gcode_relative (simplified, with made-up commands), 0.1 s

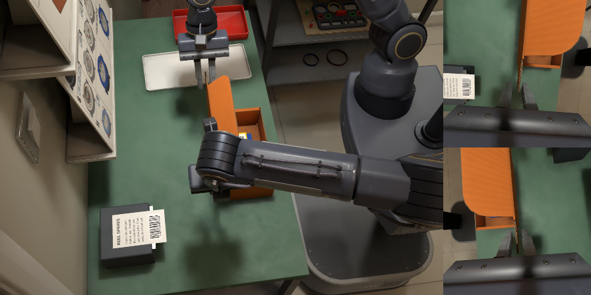R 551 -122 168, -3 38 -92, 100 -1 -4, 18. L 554 158 172, -4 -21 -98, -100 1 4, 18. Base. Camera 620 555 1035, -8 -49 -87, -99 12 3

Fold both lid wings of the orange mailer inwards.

T1 G91 G1 X0.0 Y-1.6 Z1.0 A-1.1 B0.4 C-0.1 S17.7
T2 G91 G1 X0.0 Y0.0 Z0.0 A0.0 B0.0 C0.0 S18.1
